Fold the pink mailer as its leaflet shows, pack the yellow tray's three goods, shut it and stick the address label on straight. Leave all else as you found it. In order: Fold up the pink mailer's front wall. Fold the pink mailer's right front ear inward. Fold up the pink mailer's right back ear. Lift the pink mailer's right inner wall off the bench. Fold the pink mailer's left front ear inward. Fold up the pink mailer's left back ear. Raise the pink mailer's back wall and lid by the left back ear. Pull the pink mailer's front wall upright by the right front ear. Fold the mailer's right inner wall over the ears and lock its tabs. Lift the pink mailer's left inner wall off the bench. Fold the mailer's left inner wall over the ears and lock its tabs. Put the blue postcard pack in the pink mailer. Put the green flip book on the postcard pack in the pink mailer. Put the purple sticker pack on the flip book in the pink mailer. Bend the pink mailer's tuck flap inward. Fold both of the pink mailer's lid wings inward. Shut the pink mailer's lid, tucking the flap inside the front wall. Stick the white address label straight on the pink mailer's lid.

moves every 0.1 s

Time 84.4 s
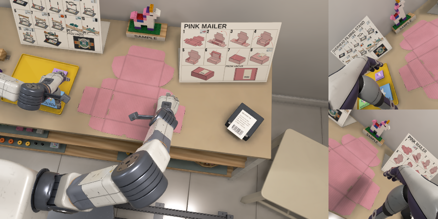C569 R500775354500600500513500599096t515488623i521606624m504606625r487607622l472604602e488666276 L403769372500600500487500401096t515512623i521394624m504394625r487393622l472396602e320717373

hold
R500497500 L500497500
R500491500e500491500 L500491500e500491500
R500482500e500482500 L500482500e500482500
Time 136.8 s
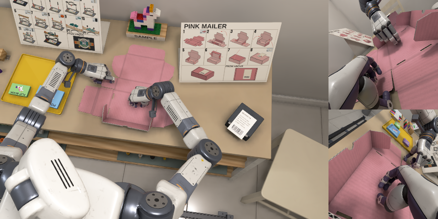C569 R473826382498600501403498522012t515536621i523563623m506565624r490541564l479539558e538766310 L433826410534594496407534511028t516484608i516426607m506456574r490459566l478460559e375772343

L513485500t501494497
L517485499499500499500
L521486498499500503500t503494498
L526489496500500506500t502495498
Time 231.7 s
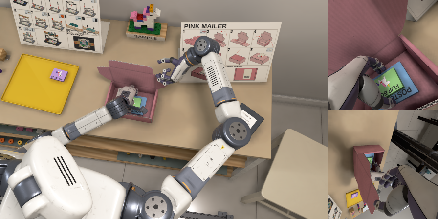C569 R498765396414537535496564423040t515519624i523574625m506574625r490540566l478539559e554730319 L465822385501600502481502402071t515498624i524411625m506412625r490458560l478460554e385787324

L500491500r500502504
L500475500t500498500r500502504l501501504
L499463500t500499500r500500502
L497460500r500500502
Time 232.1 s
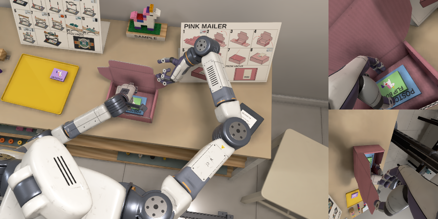C569 R498765396414537535496564423040t515519624i523574625m506574625r490540566l478539559e554730319 L464814385501600502481502402069t515495624i524411626m506412625r490460564l479461559e385786326

L488466501e494493512
L475473503500501501500r500500502
L459483504499502501500
L449490505499502500500
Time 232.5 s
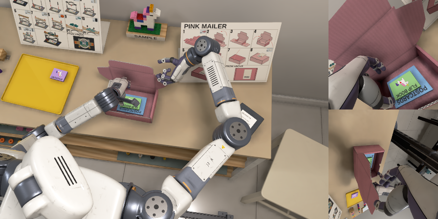C569 R498765396414537535496564423040t515519624i523574625m506574625r490540566l478539559e554730319 L455803385500600502480502402069t515495624i524411626m506412625r490460566l479461559e378784329

L444494505
L443494505500501500500
L444495506500502500500e448488490
L443496507e447484489
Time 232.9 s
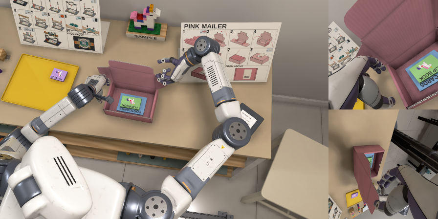C569 R498765396414537535496564423040t515519624i523574625m506574625r490540566l478539559e554730319 L432800387500600502478502402069t515495624i524411626m506412625r490460566l479461559e358782325

L445497510500502500500
L446499514
L449502520500501500500
L452506525500501500500
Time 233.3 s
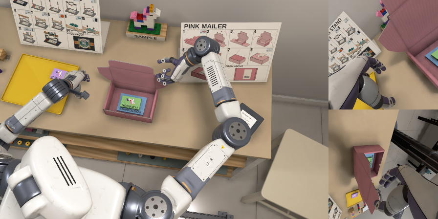C569 R497765396414537535496564423040t515519624i523574625m506574625r490540566l478539559e554730319 L410800393501600502476502403069t515495624i524411626m506411625r490460566l479461559e340774320

L455508530500502500500
L456511534
L457511536500501500500
L457511537500501500500
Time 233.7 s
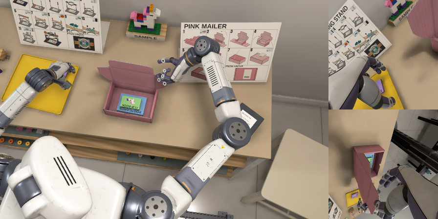C569 R498765396414537535496564423040t515519624i523574625m506574625r490540566l478539559e554730319 L392804406501600502474502404069t515495624i524411626m506411625r490460566l479461559e332767319

L457511536500502500500
L457512536
L466509528501501501500
L482505515
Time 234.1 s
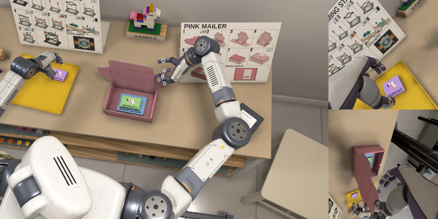C569 R498765396414537535496564423040t515519624i523574625m506574625r490540566l478539559e554730319 L376808419501600501472502404069t515495624i524411626m506411625r490460566l479461559e330763322

hold
hold
hold
L501511500t500498500m500501500
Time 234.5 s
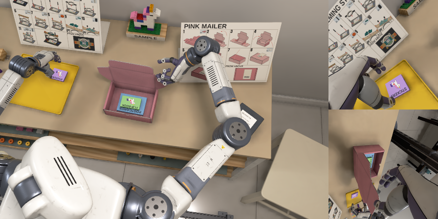C569 R498765396414537535496564423040t515519624i523574625m506574625r490540566l478539559e554730319 L374808420500600502471502404069t515495624i524411626m506411625r490460566l479461559e330763323

L501523500t500499500i500501500
L501529500
L501527500
L500524500
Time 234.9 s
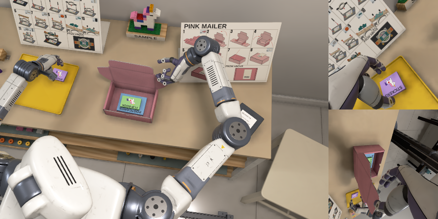C569 R498765396414537535496564423040t515519624i523574625m506574625r490540566l478539559e554730319 L375818420500600502472502404067t515494624i524412626m506412625r490460566l479461559e332766322

L501521499
L499516498
L499512497
L499507497
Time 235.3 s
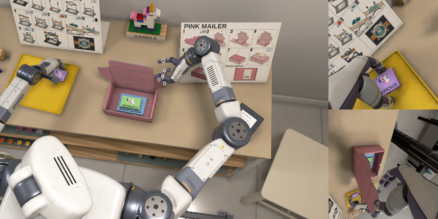C569 R498765396414537535496564423040t515519624i523574625m506574625r490540566l478539559e554730319 L374825420500600502472502404067t515494624i524412626m506412625r490460566l479461559e334769321

hold
hold
hold
Lt500495500i500504500m500505500
hold
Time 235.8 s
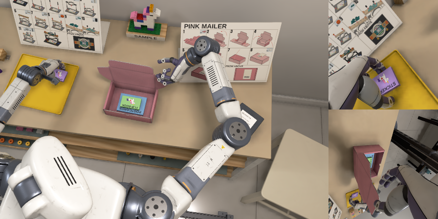C569 R498765396414537535496564423040t515519624i523574625m506574625r490540566l478539559e554730319 L374825419500600502472502404065t515494624i524413626m506413625r490460566l479461559e334769321

L500502500i500504500m500505500
Lt500495500i500505500m500505500
Lt500495500m500505500
Lt500495500i500505500m500505500
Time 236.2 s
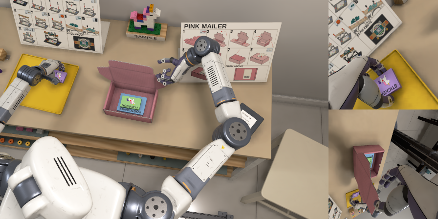C569 R498765396414537535496564423040t515519624i523574625m506574625r490540566l478539559e554730319 L374825419500600502472502404057t515491624i524419626m506420625r490460566l479461559e334769321

Lt500495500i500505500m500505500
Lt501495500i500505500m500505500
Lt501499500i500506500m500500499
Lt501494500i499502499m500502499r500499499
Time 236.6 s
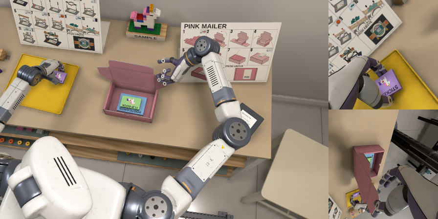C569 R498765396414537535496564423040t515519624i523574625m506574625r490540566l478539559e554730319 L374825419500600502472502404053t515491624i524424626m506423625r490460566l479461559e334769321

Lt501486499i499504499m500505498r500499498l500499498
Lt501479498i499507499m500508499r500500497l501500497
Lt501478498i499508499r500500497l501500497
Li499510498m500509498r500500497l501500498
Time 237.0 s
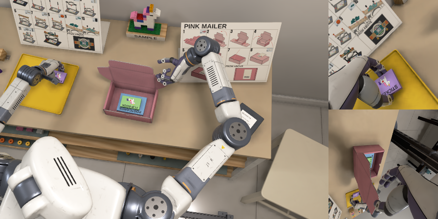C569 R498765396414537535496564423040t515519624i523574625m506574625r490540566l478539559e554730319 L374825419500600502472502404050t514489624i524424625m506424625r490460563l479461556e334769321

Lt502479497m500510497r500500497l501500498
Lr500500497l500500498
Li499510499r500500497l500500498
hold
Lr500499497l500499498
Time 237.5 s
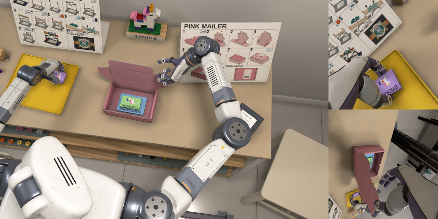C569 R498765396414537535496564423040t515519624i523574625m506574625r490540566l478539559e554730319 L374825419500600502472502404049t515489624i524424625m507425625r490460559l479461554e334769321

hold
hold
L500500500t501479497r500499499l500499499
L500495500
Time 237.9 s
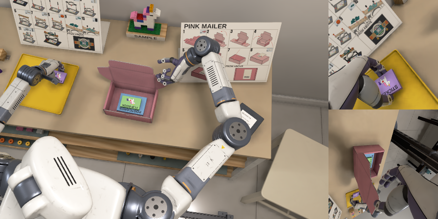C569 R498765396414537535496564423040t515519624i523574625m506574625r490540566l478539559e554730319 L374825419500600502471501404049t515489624i524424626m507424625r490459557l478459552e334769321

L500487500
L500478500r499499499l500499499
L500472500
L501467500
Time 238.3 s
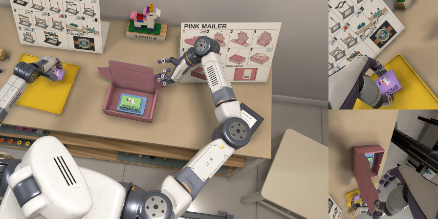C569 R498765396414537535496564423040t515519624i523574625m506574625r490540566l478539559e554730319 L375816419500600502472502404049t514489624i524424626m507424625r490458556l478458551e331766321

L502462499500499499500
L508463495500498500500
L517469487500497500500
L528480479
